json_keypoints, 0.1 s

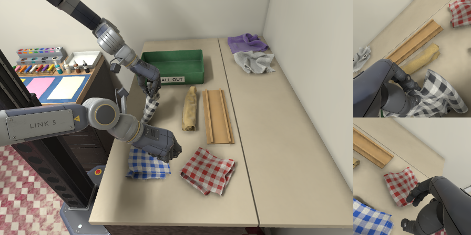R 512 -251 127, -1 10 -99, 100 6 -1, 32, tips 15 23 125, 24 70 126, 6 70 125, -10 41 66, -22 40 59. L 441 40 124, -6 2 -100, -100 -2 6, 0, tips 15 -36 124, 24 -49 125, 6 -49 124, -10 -43 56, -22 -42 51. Base. Camera 602 -631 641, -8 71 -70, 100 4 -7
{"right": {"points": [513.3, -263.5, 246.1, 485.8, -252.5, 127.0, 538.0, -249.4, 126.7], "thumb": [15.0, 22.8, 124.8], "index": [24.0, 69.9, 125.6], "middle": [6.0, 70.4, 125.4], "ring": [-9.7, 40.6, 65.5], "little": [-21.5, 39.6, 59.0]}, "left": {"points": [448.1, 37.1, 243.4, 431.5, 39.4, 124.2, 451.5, 39.8, 123.0], "thumb": [15.1, -35.7, 124.4], "index": [24.2, -48.6, 125.2], "middle": [5.7, -48.7, 124.4], "ring": [-10.2, -42.7, 55.8], "little": [-22.0, -42.0, 51.0]}, "base": [0.0, 0.0, 0.000]}

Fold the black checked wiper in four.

{"right": {"points": [513.3, -263.3, 246.2, 485.8, -252.4, 127.0, 537.9, -249.3, 126.7], "thumb": [15.4, 22.1, 124.1], "index": [24.0, 69.8, 125.6], "middle": [6.0, 70.9, 125.6], "ring": [-9.7, 40.6, 65.7], "little": [-21.4, 39.6, 59.0]}, "left": {"points": [441.9, 37.6, 251.5, 424.9, 40.0, 132.3, 444.9, 40.4, 131.1], "thumb": [16.8, -53.7, 117.8], "index": [21.0, -39.6, 121.5], "middle": [5.3, -42.1, 120.8], "ring": [-10.3, -43.0, 55.4], "little": [-21.4, -41.2, 51.2]}}
